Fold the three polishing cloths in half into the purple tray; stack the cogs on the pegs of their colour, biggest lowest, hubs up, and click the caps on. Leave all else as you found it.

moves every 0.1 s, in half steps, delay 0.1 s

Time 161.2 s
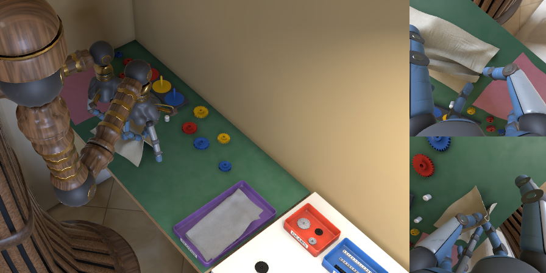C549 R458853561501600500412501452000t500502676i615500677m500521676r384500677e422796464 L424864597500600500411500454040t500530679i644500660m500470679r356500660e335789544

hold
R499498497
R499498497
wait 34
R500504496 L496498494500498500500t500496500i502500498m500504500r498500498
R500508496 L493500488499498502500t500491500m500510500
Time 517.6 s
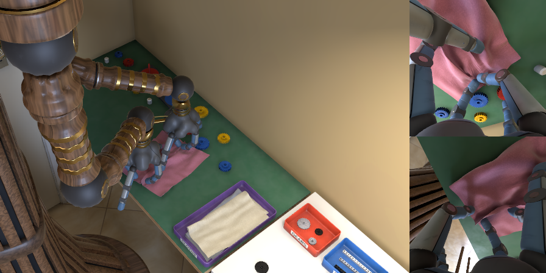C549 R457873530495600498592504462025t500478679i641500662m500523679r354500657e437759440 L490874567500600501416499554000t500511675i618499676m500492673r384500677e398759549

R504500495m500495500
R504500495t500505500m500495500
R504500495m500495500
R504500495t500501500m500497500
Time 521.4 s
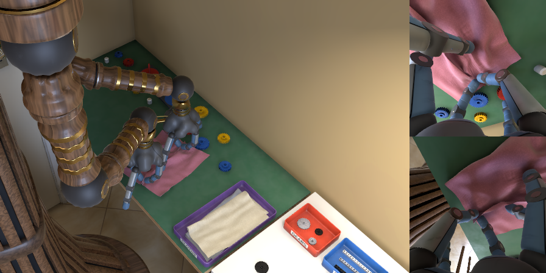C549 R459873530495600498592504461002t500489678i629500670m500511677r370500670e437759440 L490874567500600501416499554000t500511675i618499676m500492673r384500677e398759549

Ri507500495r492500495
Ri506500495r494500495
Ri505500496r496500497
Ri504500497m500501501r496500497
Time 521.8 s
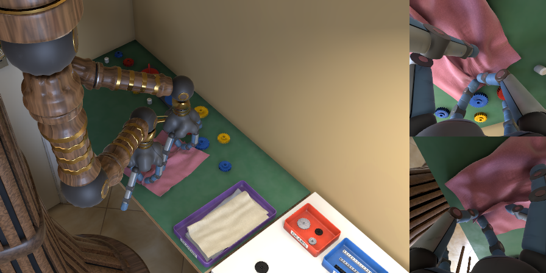C549 R459873530495600498592504461003t500489678i638500664m500512678r361500664e437759440 L490874567500600501416499554000t500511675i618499676m500492673r384500677e398759549

Ri503500498
Ri503500498r494500495
R499498497t500503499i501500500m500495498 L499504497
R499496497t500507496i495500504m500490494r502500502 L499500497
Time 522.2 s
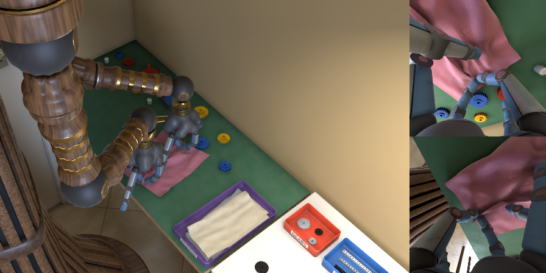C549 R459873530495600498592504461004t500489678i642500661m500512678r357500660e437759440 L490874567500600501416499554000t500511675i618499676m500492673r384500677e398759549

R498492499t500511494i493500505m500484490r507500506 L499496497
R498490499i492500506r509500507 L498490499
R498488499i496500503r509500507 L498486499
R498488499t500510494i499500501r507500505 L499486497
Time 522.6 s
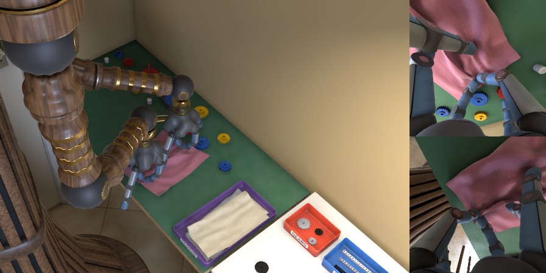C549 R459871529495600498592504461000t500491677i631500670m500510677r364500666e437759439 L490872567500600501416500554000t500511675i616500677m500492673r384500677e397759548

R498488499i500501500r507500505 L498484499
R498488499 L498486499
R500488500i499500500r504500503 L499486497
R501490498r502500501 L499488497
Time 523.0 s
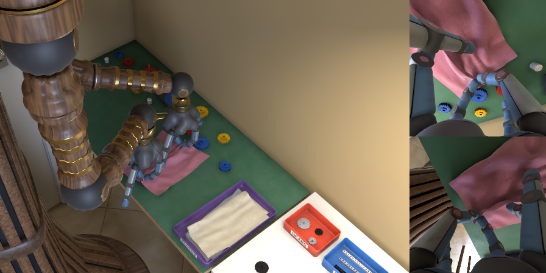C549 R459868530495600498592504461000t500491677i630501671m500510677r371500671e437759438 L490869567500600501416500554000t500511675i616500677m500492673r384500677e396759546

R499492497i497499501r500500499 L498490499
R498494499i494500503 L498492499
R498496499i493500504
Ri492500504
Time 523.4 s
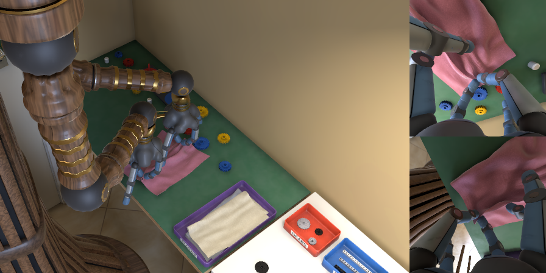C549 R459867530495600498592504461000t500491677i625500673m500510677r377500674e437759437 L490868567500600501416500554000t500511675i616500677m500492673r384500677e395759545

Ri494500503
Ri496500502
Ri496500502r494500496
Ri497500501
L498498499
hold
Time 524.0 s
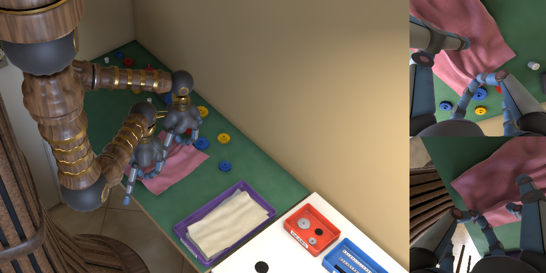C549 R459867530495600498592504461000t500491677i616500677m500510677r377500674e437759437 L490868567500600501416500554000t500510675i616500677m500493673r384500677e395759545

hold
hold
hold
Lt500505505i530500481m500492507r470500480
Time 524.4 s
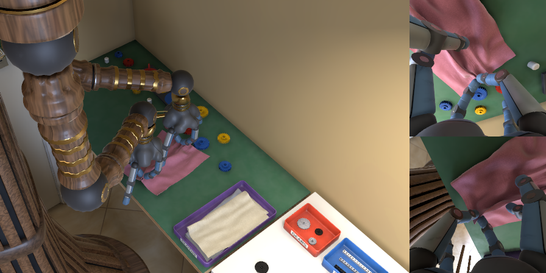C549 R459867530495600498592504461000t500491677i615500677m500510677r376500674e437759437 L490868567500600501416500554000t500509674i616500677m500494672r384500677e395759545

Lt500503505m500493507
Lt500501503m500496505
Lt500496501m500502502
Lt500495500m500505500r497500498
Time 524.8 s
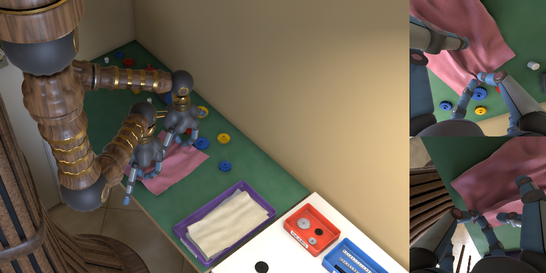C549 R459867530495600498592504461000t500491677i615500677m500510677r376500674e437759437 L490868567500600501416500554005t500513679i644500660m500488679r357500659e395759545

Lt500504500m500496500
L498498499501498503500t500512500m500489499
L498498499504498506500t500516501m500484500
L498498499505498507500t500511500
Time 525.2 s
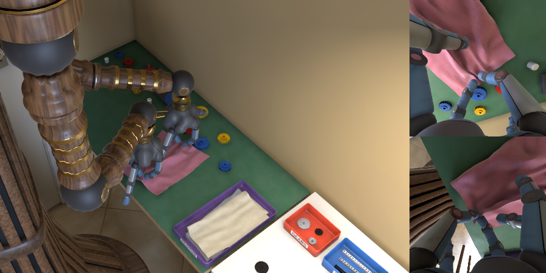C549 R459867530495600498592504461000t500491677i615500677m500510677r376500674e437759437 L490867567499600502415498553014t500518679i646500658m500484678r353500657e395759545

L497498496506496510500
L496500498508496511500
L496500498508498511500
L496502498506498512500
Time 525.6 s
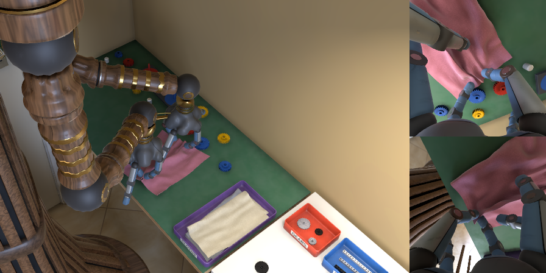C549 R459867530495600498592504461000t500491677i615500677m500510677r376500674e437759437 L489868567491599507415489551031t500525679i646500658m500474679r354500657e399759550

L495504497506498512500
L496504498506498512500
L498504499506498512500e536490537
L498506499504498506500
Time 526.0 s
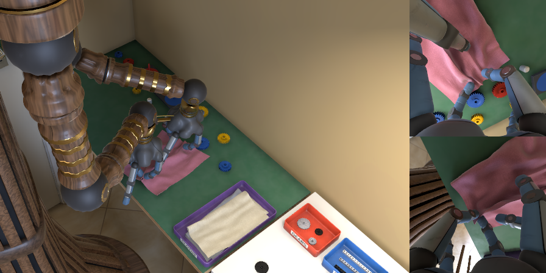C549 R459867530495600498592504461000t500491677i615500677m500510677r376500674e437759437 L488869567482598512415479549031t500526679i646500658m500474679r354500657e405757556

L496506500503498504500
L496506498
L498506499
L498504499
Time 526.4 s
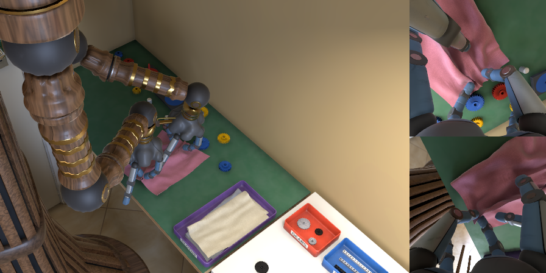C549 R459867530495600498592504461000t500491677i615500677m500510677r376500674e437760437 L488871568480597514415475547031t500526679i646500658m499475679r354500657e409756560

hold
L499500497m501499500
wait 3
L498500499
L498502499
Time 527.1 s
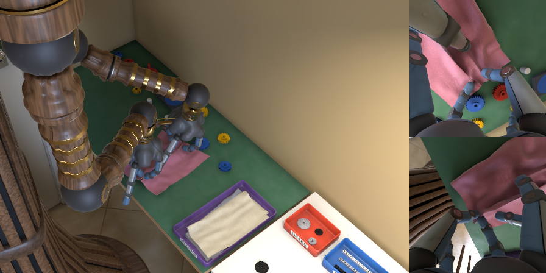C549 R459867530495600498592504461000t500491677i615500677m500510677r376500674e437760437 L488871568480597514415476547031t500526679i646500658m500474679r354500657e409756560

L498502499
hold
hold
L496502500
L493502501m500498501
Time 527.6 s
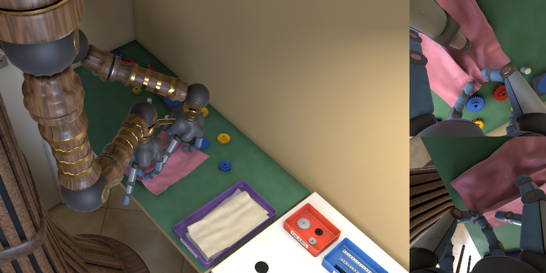C549 R459867530495600498592504461000t500491677i615500677m500510677r376500674e437760437 L488872568480597513415476547031t500526679i646500658m500475678r354500657e409756560

L489502504500496500500
L487502505500494500500m500498502
L484502506499492502500
L484500506499492502500
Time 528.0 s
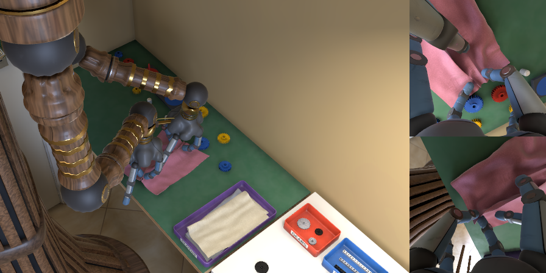C549 R459867529495600498592504461000t500491677i615500677m500510677r376500674e437760437 L487871568480597512414477545033t500526679i646500658m500473679r354500657e408757559

L484502506502492501500m500501501
L486502507502492501500
L484500506501494503500m499502500
L488500503501496503500
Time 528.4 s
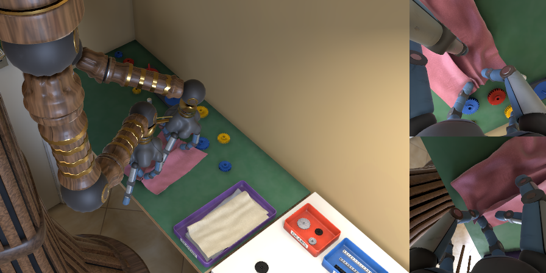C549 R459867529495600498592504461000t500491677i615500677m500510677r376500674e437760437 L485871569480597511411477541033t500526679i646500658m501473680r354500657e405757557

hold
Lm499502499
hold
hold
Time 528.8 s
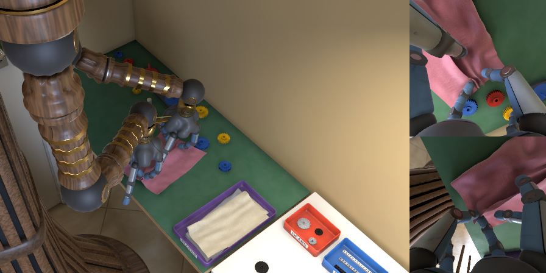C549 R459867530495600498592504461000t500491677i615500677m500510677r376500674e437760437 L484871570479597511411477539032t500526679i646500658m500474679r354500657e405757557

L497500501
R499496497504498502500 L497502501496500498500
R499494497507496503500 L497502501494500495500
R501490498507496503500 L497502501494502495500
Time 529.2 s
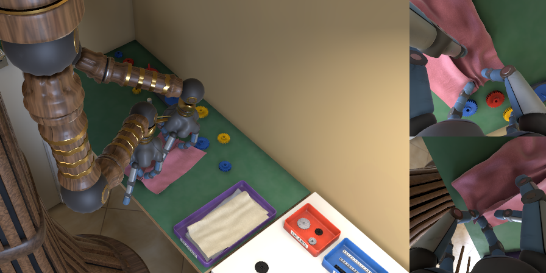C549 R459866530494600500593505462000t500491677i615500677m500510677r376500674e437760436 L484871570480598509411478540031t500526679i646500658m500475679r354500657e404757557

R500486500507498503500 L497504501494502495500
R500482500509498504500 L495502502491502496500m499499500
R503478499509498504500 L495502502491502496500
R503476499507496503500
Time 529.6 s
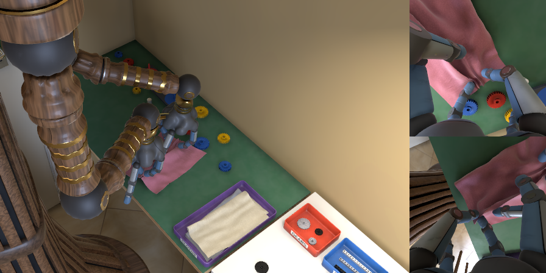C549 R459863530491599506593510465000t500491677i615500677m500510677r376500674e438760432 L484872570484599503411484542031t500526679i646500658m500475678r354500657e402758555

R502474501507496503500 Lm499498501
R500474500
R500474500
R501476503
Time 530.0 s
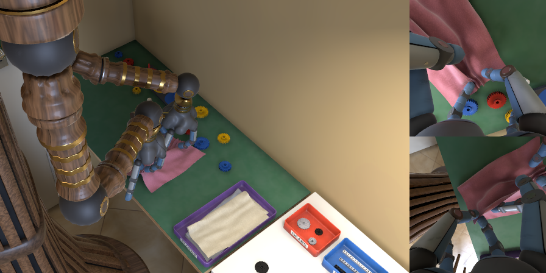C549 R460857530489599509594513467000t500491677i615500677m500510677r376500674e438760428 L484872570485599502411485543030t500526679i646500658m500475678r354500657e401758554

R500480500
R500484500 Lm499497502
R498488499
hold
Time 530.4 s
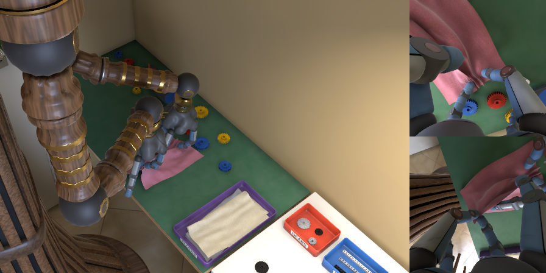C549 R460853531489599509593513467000t500491677i615500677m500510677r376500674e438760427 L483872570485599502411485543030t500526679i646500658m500475678r354500657e401758554

hold
hold
Lm498496502
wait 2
L499496497500498500500m498495502
L501490498
R499498497499498497500 L501482498
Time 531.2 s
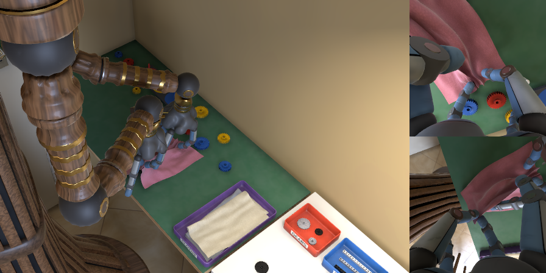C549 R460853531489599509593513467000t500491677i615500677m500510677r376500674e438760427 L484872570485599501411486542032t500526679i646500658m500474679r354500657e401758554

R498498499500496496500 L501478498500498500500t500499500m500501500
R498498499500492496500 L502480496498496499500m501503499
R498500499498488495500 L502484496496494500500m501504499
R498500499498482495500 L502486496492492503500
